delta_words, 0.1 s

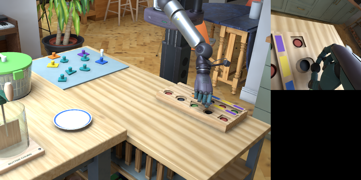R 330 692 1220, 0 100 0, -3 0 -100, 11, tips 17 28 106, 18 64 108, 6 44 64, -10 42 57, -21 41 52. Base. Camera 751, 2 46 89, 100 -4 0

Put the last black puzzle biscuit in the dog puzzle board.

R right 19 down 22 near 11 ccw 2 close 3t500501499i500496498m500500501r500500500l500500500 B500500500
